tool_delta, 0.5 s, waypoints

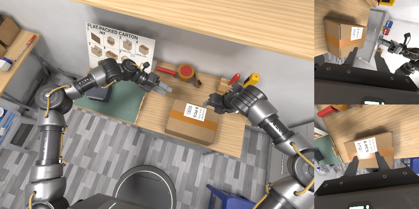R 260 787 269, -20 96 18, 92 24 -30, 50. L 48 766 338, 84 47 -27, 45 -88 -14, 50. Base. Camera 1046, 1 94 33, 100 -1 0

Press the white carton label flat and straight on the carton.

done
